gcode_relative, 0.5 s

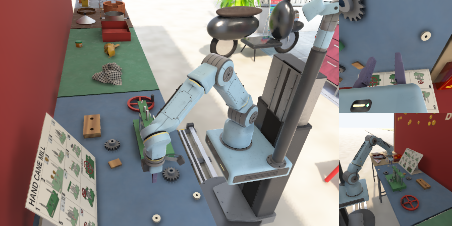R 549 289 909, 1 0 -100, -10 100 0, 46. Base. Camera 689 934 1650, -23 -79 -57, -97 24 5

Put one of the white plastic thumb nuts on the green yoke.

G91 G1 X14.1 Y93.0 Z-49.3 A-0.1 B-0.1 C-23.7 S45.6
